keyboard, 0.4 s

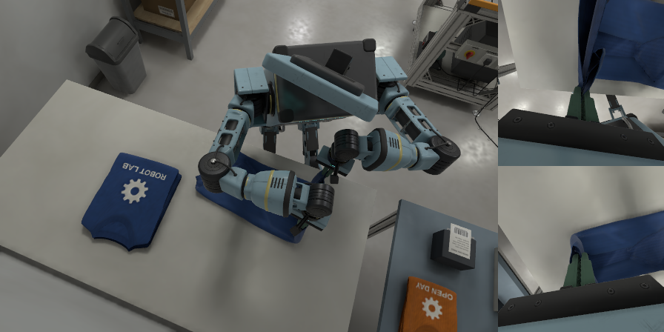R 211 950 236, -4 100 -6, -88 -1 48, 3. L 313 949 422, -1 100 1, -87 -1 49, 4. Base. Camera 1159, 3 91 42, 100 -4 0

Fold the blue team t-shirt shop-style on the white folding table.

R> x3 L> x3 B -49 -60 -0.5
